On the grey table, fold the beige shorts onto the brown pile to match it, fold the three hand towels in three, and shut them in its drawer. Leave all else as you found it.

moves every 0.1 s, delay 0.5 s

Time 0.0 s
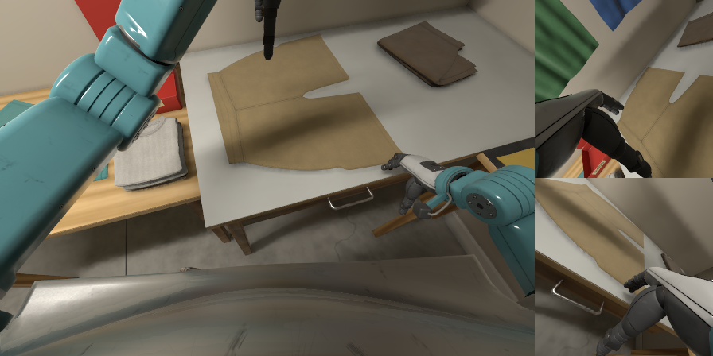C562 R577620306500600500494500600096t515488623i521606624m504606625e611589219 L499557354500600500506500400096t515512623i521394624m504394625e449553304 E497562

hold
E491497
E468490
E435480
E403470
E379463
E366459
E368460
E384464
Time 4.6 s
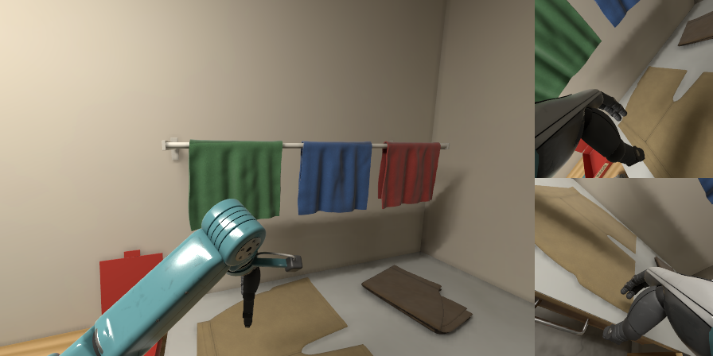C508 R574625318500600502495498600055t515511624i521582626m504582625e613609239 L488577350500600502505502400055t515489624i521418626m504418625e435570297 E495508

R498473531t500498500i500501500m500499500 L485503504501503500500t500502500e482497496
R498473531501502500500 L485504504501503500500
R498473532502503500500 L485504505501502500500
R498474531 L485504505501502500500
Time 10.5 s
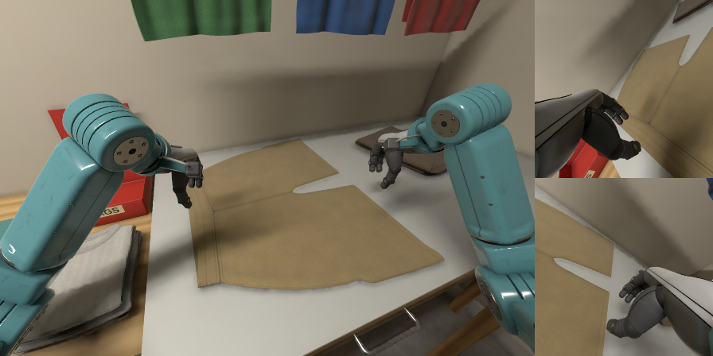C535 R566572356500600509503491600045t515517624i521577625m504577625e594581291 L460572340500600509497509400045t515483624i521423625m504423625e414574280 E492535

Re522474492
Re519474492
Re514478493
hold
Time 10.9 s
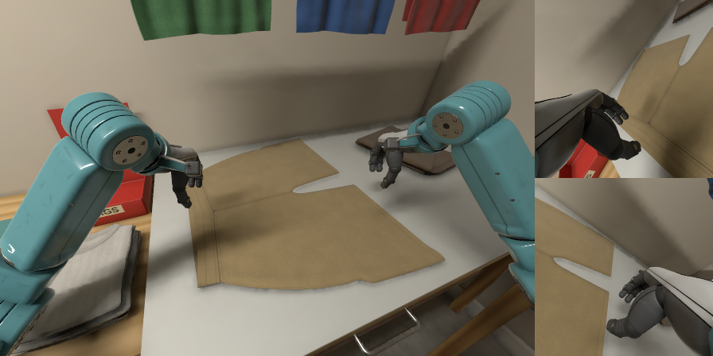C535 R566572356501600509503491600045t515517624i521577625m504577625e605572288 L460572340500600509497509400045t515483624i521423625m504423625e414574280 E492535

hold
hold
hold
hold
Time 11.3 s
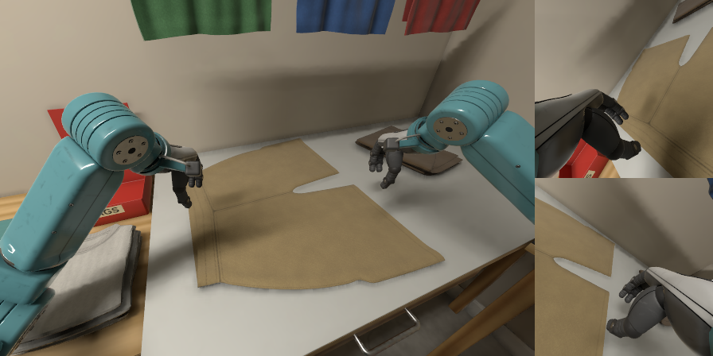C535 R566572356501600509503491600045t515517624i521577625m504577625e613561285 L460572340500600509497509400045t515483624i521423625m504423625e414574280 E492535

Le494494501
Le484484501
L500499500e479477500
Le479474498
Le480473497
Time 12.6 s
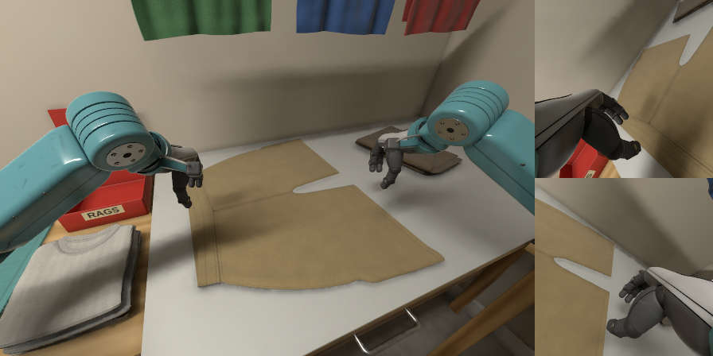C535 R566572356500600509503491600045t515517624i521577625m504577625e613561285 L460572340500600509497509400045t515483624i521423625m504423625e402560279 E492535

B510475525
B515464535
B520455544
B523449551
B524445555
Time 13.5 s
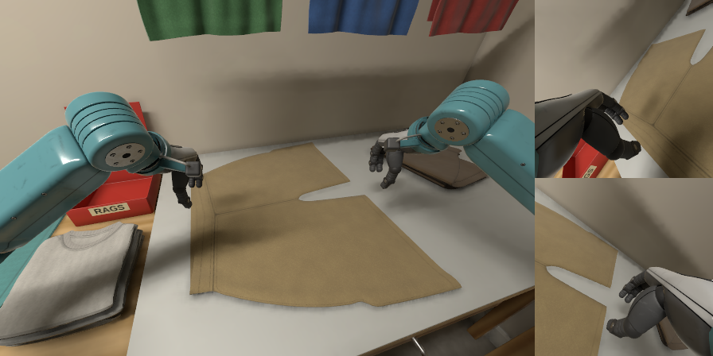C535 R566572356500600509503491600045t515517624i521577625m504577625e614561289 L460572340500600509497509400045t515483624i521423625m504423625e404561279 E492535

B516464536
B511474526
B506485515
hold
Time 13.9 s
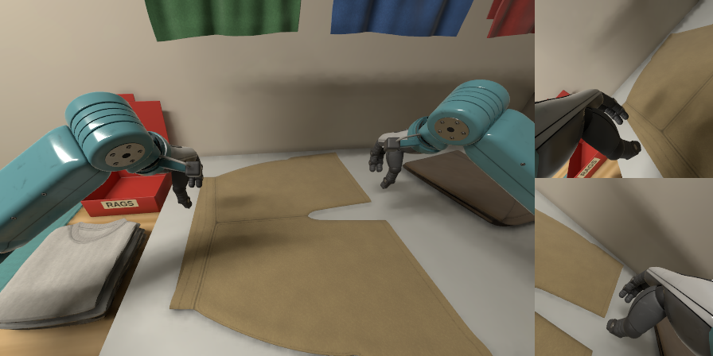C535 R566572356500600509503491600045t515517624i521577625m504577625e613561285 L460572340500600509497509400045t515483624i521423625m504423625e402561279 E492535

hold
R500500507t500501500i500498500m500499500 L500500505t500499500i500501500m500501500 B500500500
R502501516t500504500 L501501513t500497500i500502500
R503502524499500500500t501513498i500492499m500496499 L503502520499500500500t501487498i500508499m500504499
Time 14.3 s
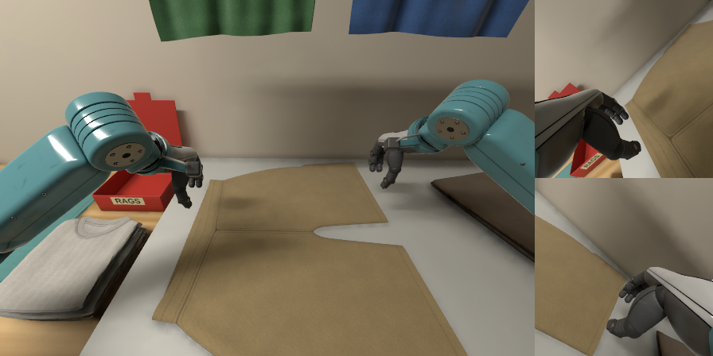C535 R566572356500600508503492600045t515517624i521577625m504577625e613561285 L460572340500600509497509400045t515483624i521423625m504423625e402561279 E492535

R503502528499500500500t500503500i500498500m500499500 L502502522t500497500i500502500m500501500
R503504532t500510498i500492498m500495499 L502504526499500500500t500488498i500508499m500505499
R504507535499501500500t499494501i500503500m500500501 L503506529t499506501i500497501m500500501
R504508537 L503508530499501500500
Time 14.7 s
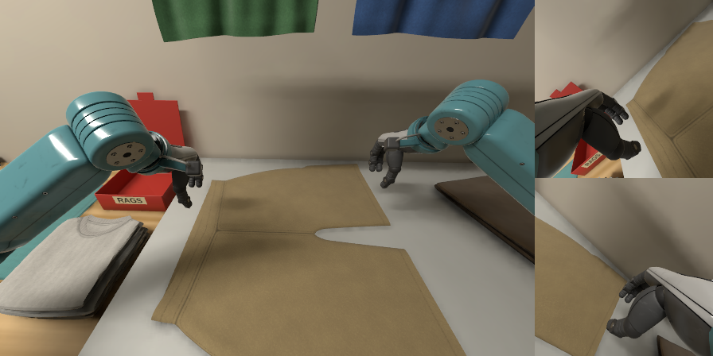C535 R566572359500600508503492600043t515518624i521575625m504576625e612561286 L460572342500600509497509400044t516482624i521424625m504423625e403560280 E492535

R503510536500500500500i500505501 L503510529
R503512533499500500500m500501500 L502512528499500500500
R503513532 L502514527
R503514530 L502515525500500500500
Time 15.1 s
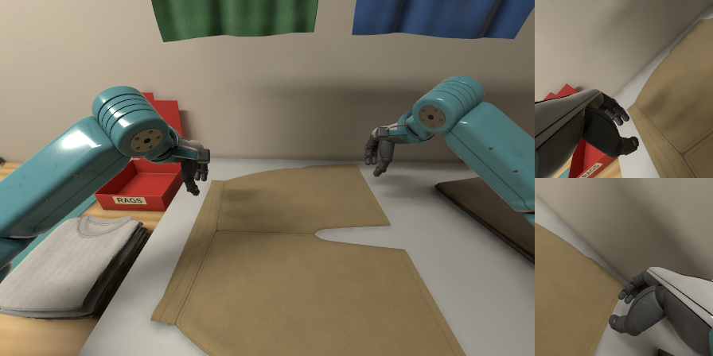C535 R567574371500600507503493600030t516526623i521569624m504573625e605560293 L461574352500600507497507400030t516473623i521430625m504427625e409559283 E492535

R503515527500501500500 L501515523499500500500
R503517524499501500500 L501516521499500500500
R502518521499500499500 L501518518499500500500
R502518516499500499500 L501519514499500500500
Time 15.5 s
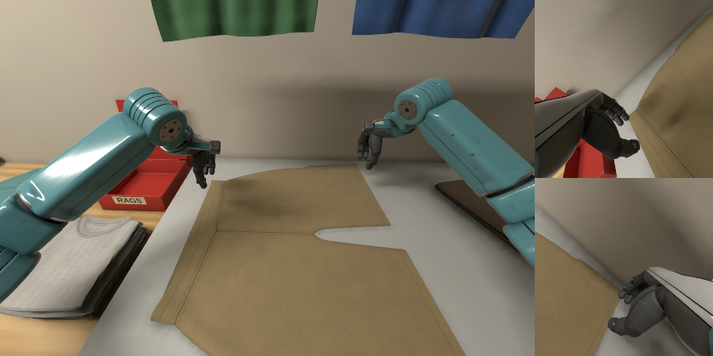C535 R569578386500600504503496600040t515519624i521574625m504574625e595559299 L462578364500600504497504400040t515480624i521426626m504426626e417558287 E492535

R502518513499500500500 L500518510499500500500
R501514510 L500515507
R500511506500500500500 L501511506499500500500
R500505503 L500506503
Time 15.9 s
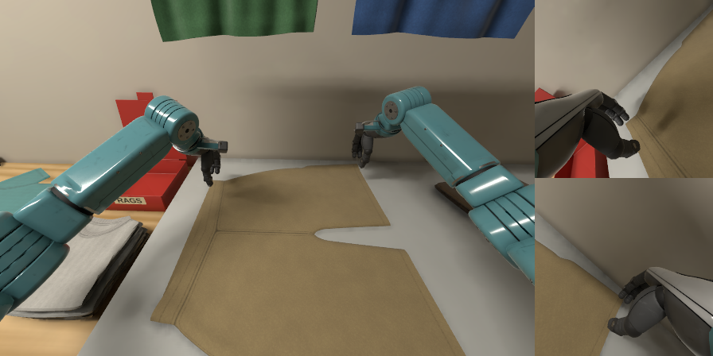C535 R570585397500600502504498600040t515519624i521574625m504574625e585556304 L462585373500600502496502400040t515481624i521425626m504426626e424557289 E492535

hold
R500500500500500500500
R500500500
hold
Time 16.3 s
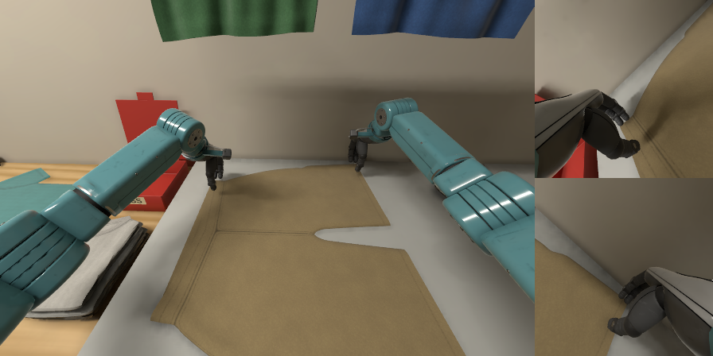C535 R571592402500600500504500600040t515519624i521574625m504574625e578554306 L463592377500600500496500400040t515481624i521425626m504426626e429558290 E492535

R500500500
R500503500 L500502500
R500506500 L500505500
R500507501 L500506500
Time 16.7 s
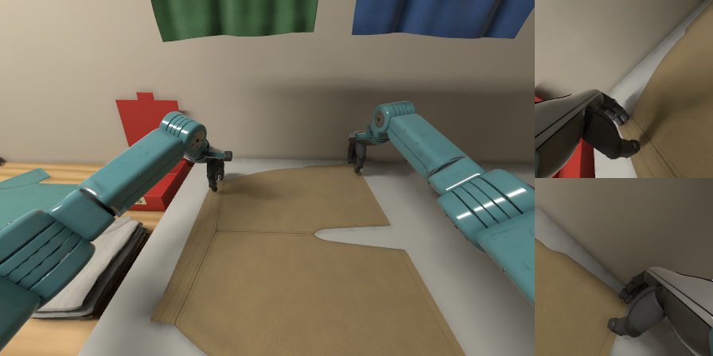C535 R571593402500600500504500600040t515519624i521574625m504574625e578554307 L463593378500600500496500400040t515481624i521425626m504426626e429558290 E492535

R500506501 L500506500
R500506500 L500506500
R500506500 L500506500
hold
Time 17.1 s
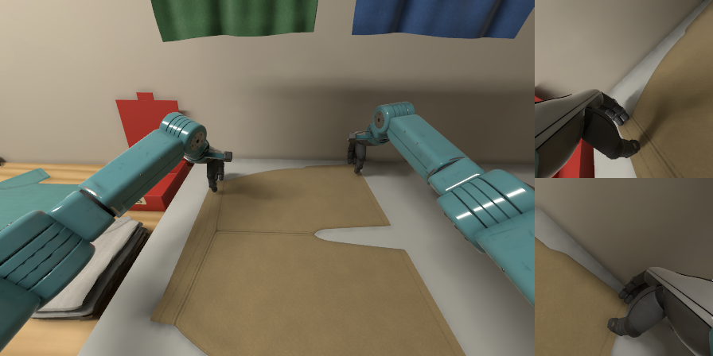C535 R571594402500600500504500600040t515519624i521574625m504574625e578554306 L462594378500600500496500400040t515481624i521425626m504426626e429559290 E492535

hold
hold
R500503499t500505500i500496500m500495500 Lt500495500i500506500m500505500
L500503499
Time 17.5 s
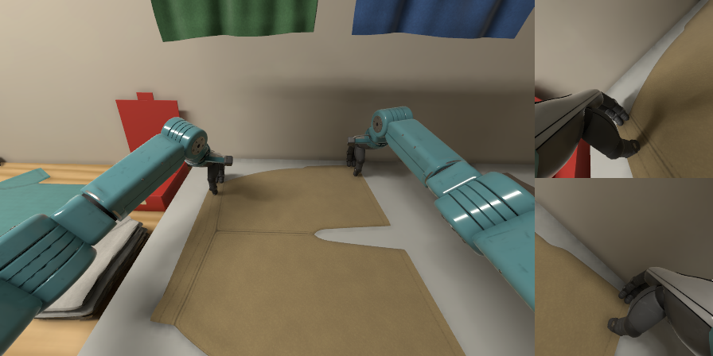C535 R571596402500600500504500600040t515519624i521574625m504574625e577555307 L462596378500600500496500400040t515481624i521426626m504426625e429560289 E492535

R500503498i500496500 L500503498t500495500i500506500m500505500
R500503498t500505500i500496500m500495500 L500504498t500495500i500506500m500505500
R500503498i500496500m500495500 L500503498i500506500m500505500
R501503498t501504500i500496500 L500503497t500495500i500507500m500505500
R501503498t501504500i500496500m500495500 Lt500495500i500507500m500505500
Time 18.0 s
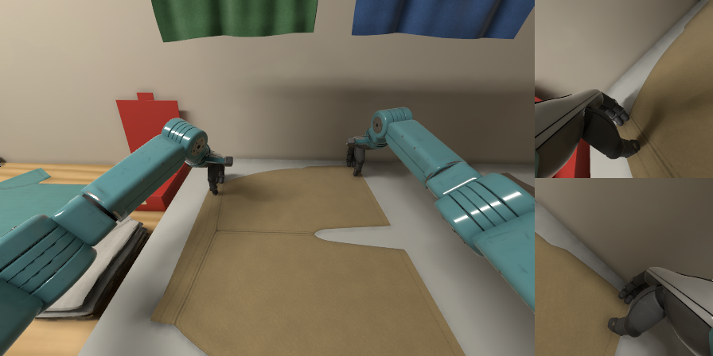C535 R571596402500600501504500600035t515521624i521571625m504571625e578555307 L463596378500600500496500400035t515479624i521429626m504429625e429560289 E492535

R501503498t501505500i500496500m500496500 L499504498t501495500i500507499m500505500
R500503498i500495500m500496500 L499504498t501494500i500508499m500505500
R500503498t500505500i500495500m500495500 L499504498t500494500i500508499m500505500
Rt500505500i500495500 L499504498t500494500m500505500
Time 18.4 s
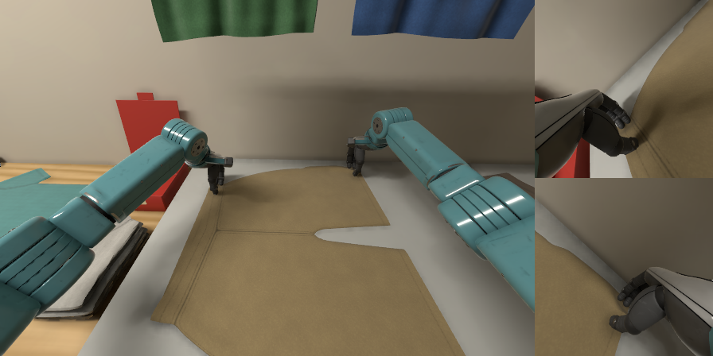C535 R570596401500600500504500600026t514525624i521567625m504566625e579557306 L463596377500600500496500400025t515475624i521435626m504434625e428561289 E492535

R501503498t500505500i500495500m500495500 L499504498t500493500i500506500m500505500
R501504498t500506500i500495500m500495500 L499504498t500492499i500507499m500505500
R501504498t500506500i500495500m500495500 L499504498t500492499i500507499m500505500
R501504498t500506500i500494500m500495500 L499504498t500497499i500508498m500506499
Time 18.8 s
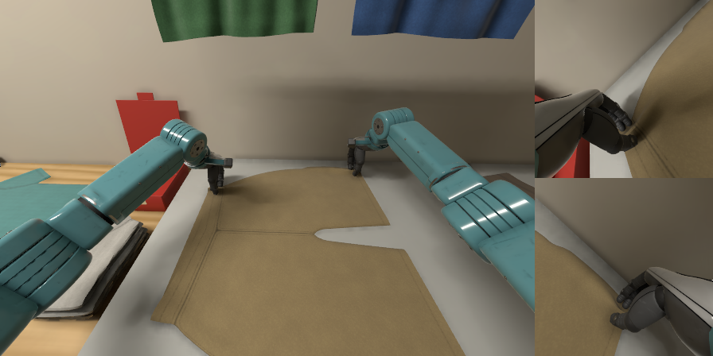C535 R570596400500600500503500600016t515530625i521561625m504560625e581558305 L463596376500600500496500400014t515471625i521443626m504441625e427561289 E492535

R501504498t500507500i500493500m500495500 L499504498m500507499e495500499
Rt500508499i500493499m500495500 Lt500496499i499504499m500502499
Rt500503499i500491498m500494500 Lt502482495i498510496m500505497
Rt500507498i500495498m500498499 Lt503469488i497518491m500509494
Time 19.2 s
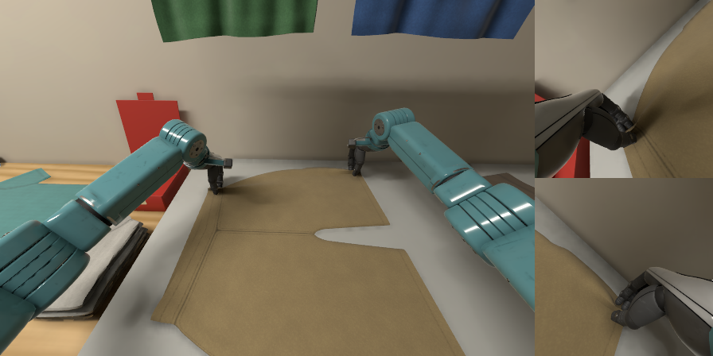C535 R570596400500600501504499600008t515533625i521557626m504556625e582559305 L463596375500600500496500400007t515467625i522446626m504444626e426562289 E492535

Rt501519494i499488496m500495497 Lt505462482i497525487m501512493
Rt503533487i497481491m501491494
Rt504540480i496475487m501488493 L499504500
Ri496475487
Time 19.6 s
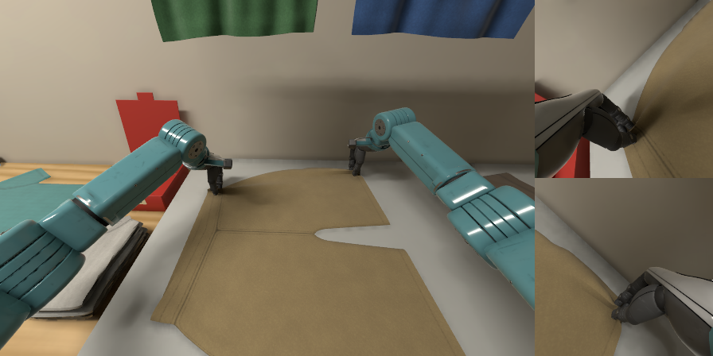C535 R570596399500600501503499600002t516535626i521553626m504552626e583559304 L463596375500600500496500400005t515467625i521448626m504446626e425561289 E492535

hold
hold
hold
hold
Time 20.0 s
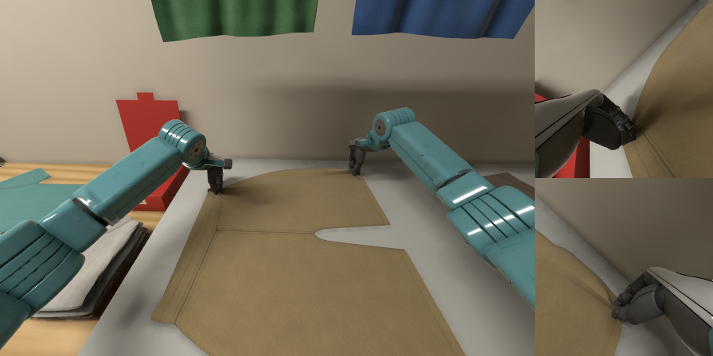C535 R570596399500600501504499600000t516537625i522551626m505552626e583559304 L463596375500600500496500400002t515464625i522448626m506447625e425561289 E492535

R501501500 L499501500500500501500
R501497499500500499500 L499498500501500500500
R501492498502500500500 L499493499502500500500
R501487497503500500500 L499488498502500500500
R500484497e508495497 L499485497502500500500
R500484498502500500500e508493498 L499486498503500500500
R500485498502500500500 L499487498
R500487498502500500500 L500489498502500500500
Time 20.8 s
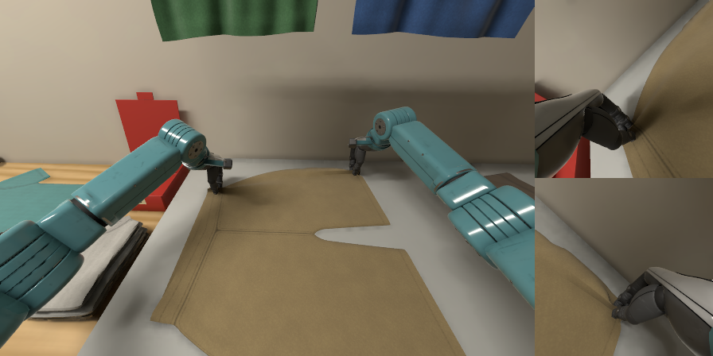C535 R570595398500600501503499600000t516537625i521551626m505552626e584559303 L463595374500600501496501400002t515464624i522447626m506447625e424561288 E492535

R501490498502500500500 L500491499
R500493499 L499494499501500500500
R500497500
hold
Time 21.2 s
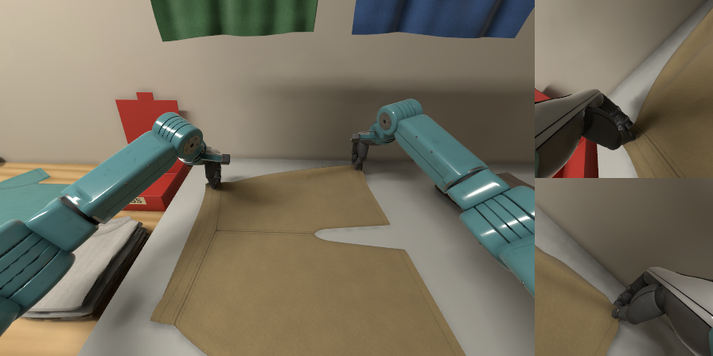C535 R570588398500600505504495600000t516537625i521551626m505552626e588558303 L462589373500600505496505400002t515464624i522447626m506447625e422560288 E492535

hold
hold
R500495499502500500500 L500498499501500500500
R500490497503500500500 L500495498502500500500
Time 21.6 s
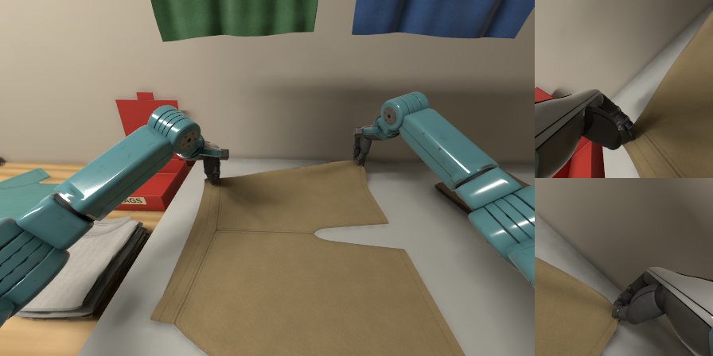C535 R570584397500600507504493600000t516537625i521551626m505552626e589557302 L462586373500600507496507400002t515464624i522447626m506447625e421559288 E492535

R500485495504500500500 L500493497502500500500
R500482494505500499500 L500492496503500500500
R500479492507500499500 L499490495504500500500
R500476490508500500500 L499489494504500500500
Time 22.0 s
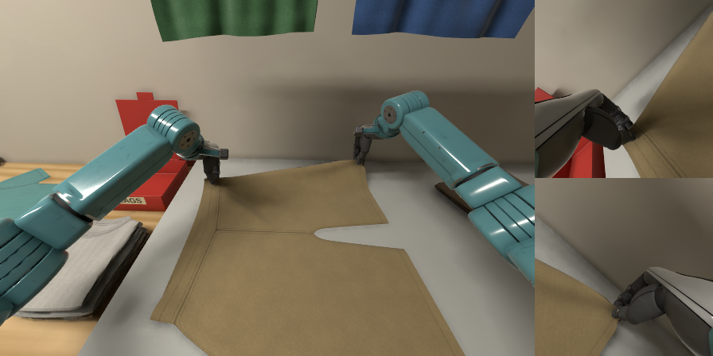C535 R570583397500600508504492600000t516537625i521551626m505552626e589557302 L462585373500600508496508400002t515464624i522447626m506447625e421559287 E492535

R500475489508500500500 L500488494504500500500
R500475488508500500500 L500489493505500499500
R499476487508500500500 L499489493505500499500
R499476486508500500500 L499489492505500500500
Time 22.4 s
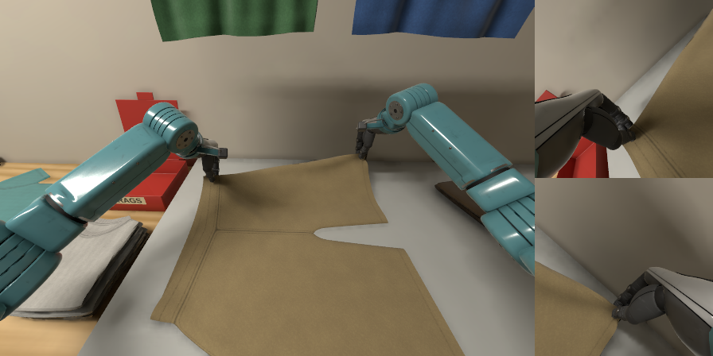C535 R570576395501599516504484599000t516537625i521551626m505552626e594558300 L462582371500599512496512401002t515464624i522447626m506447625e418560286 E492535

R500477485508500499500 L499489492505500500500
R500478484508500499500 L500490491505500500500
R499479482507500500500 L500490491505500500500
R498480480507500500500 L500490490505500500500e490499496
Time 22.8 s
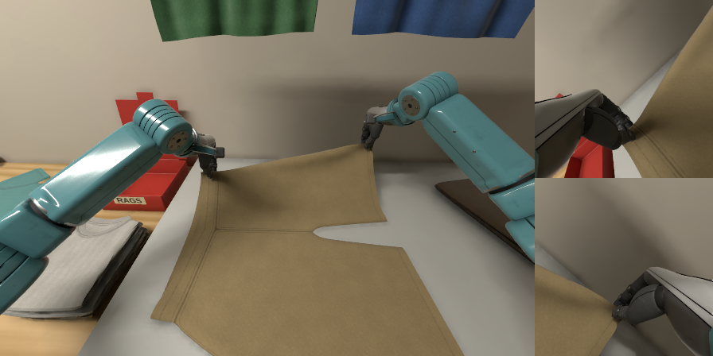C535 R570564389501596530504470595000t516537625i521551626m505551626e601558296 L462576368501598520496520402002t515464624i522447626m506447625e414560285 E492535

R498480479508500500500 L499490490505500499500e489499495
R498482478508500500500 L499491490505500500500
R498483478507500500500e515496487 L500492489505500500500
R499484478506500500500 L500493489505500500500
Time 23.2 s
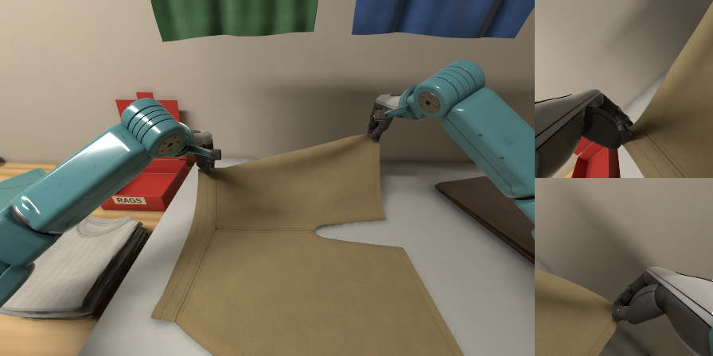C535 R570554382502591541504459591000t516537625i521552626m505551626e606558292 L462572365501596528496528404002t515464624i522447626m506447625e411561283 E492535

R498485477506500499500 L499493489505500500500
R498487476505500499500 L499493489505500500500
R498489477504499500500 L499494490504500499500
R499490479504500500500 L500496491504500499500
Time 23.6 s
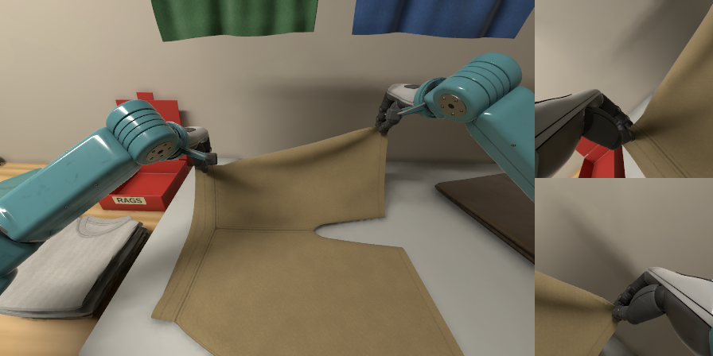C535 R569546373502586551504449586000t516537625i521552626m505551626e612558287 L462568360501594535496535406002t515464624i522447626m506447625e407561281 E492535

R498492482504500500500 L499497492503500500500
R498494485503500500500 L499497493503500500500
R499496488502500500500 L500497495
R500497491 L500499496501500500500
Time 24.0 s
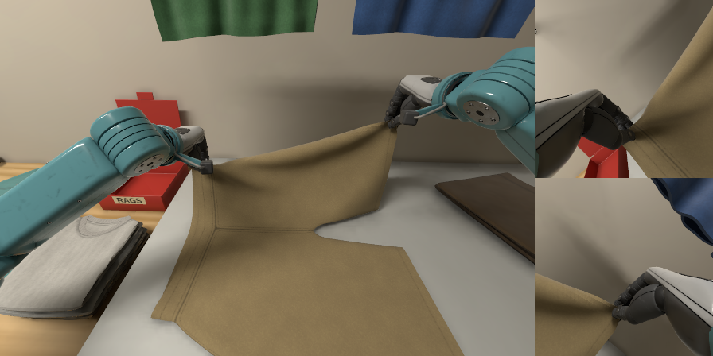C535 R568541364502582557503443582000t516537625i521552626m505551626e617556282 L462565356502591541496541409002t515464624i522447626m506447625e404563279 E492535

hold
R500499499
hold
hold
